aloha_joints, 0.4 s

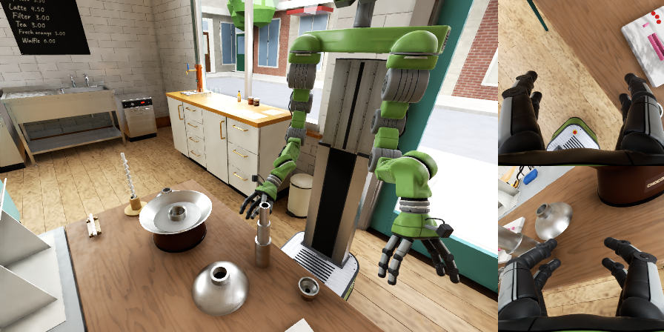R joints -24 -36 41 87 139 49 -40, 528 -90 78, 83 1 -56, -25 -89 -39, 70, tips 18 -43 147, 18 43 147, -18 43 147, -18 -43 147. L joints 22 -25 62 80 134 108 -104, 492 416 167, 35 35 -87, 71 -71 0, 126, tips 18 74 147, 18 -74 147, -18 -74 147, -18 74 147. Torso joints 756. Base. Camera 1035 364 642, -65 -60 -46, -68 73 1
[0.382, -0.437, 1.089, 1.395, 2.337, 1.894, -1.821, 1.00, 0.018, 0.074, 0.147, 0.018, -0.074, 0.147, -0.018, -0.074, 0.147, -0.018, 0.074, 0.147, -0.410, -0.622, 0.714, 1.521, 2.422, 0.855, -0.696, 0.56, 0.018, -0.043, 0.147, 0.018, 0.043, 0.147, -0.018, 0.043, 0.147, -0.018, -0.043, 0.147, 0.756, 0.000, 0.000, 0.000]

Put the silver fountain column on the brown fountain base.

[0.382, -0.437, 1.089, 1.395, 2.337, 1.894, -1.822, 1.00, 0.018, 0.074, 0.147, 0.018, -0.074, 0.147, -0.018, -0.074, 0.147, -0.018, 0.074, 0.147, -0.534, -0.539, 0.622, 1.475, 2.209, 0.667, -0.588, 0.56, 0.018, -0.043, 0.147, 0.018, 0.043, 0.147, -0.018, 0.043, 0.147, -0.018, -0.043, 0.147, 0.756, 0.000, 0.000, 0.000]
